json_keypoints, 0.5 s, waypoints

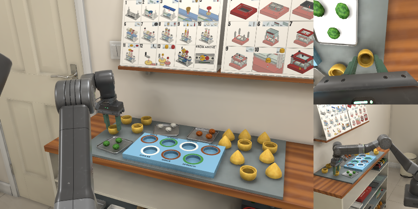R 744 175 864, 10 -2 -99, 20 98 0, 46. Base. Camera -307 -278 1385, 91 22 -35, 22 -98 -4
{"arm": {"points": [731.6, 176.7, 983.1, 737.3, 142.2, 863.6, 750.7, 207.0, 863.9]}, "base": [0.0, 0.0, 0.000]}

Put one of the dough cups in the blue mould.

{"arm": {"points": [723.8, 165.9, 1002.1, 729.3, 133.1, 882.6, 742.1, 194.4, 882.7]}, "base": [0.7, 0.2, 0.000]}
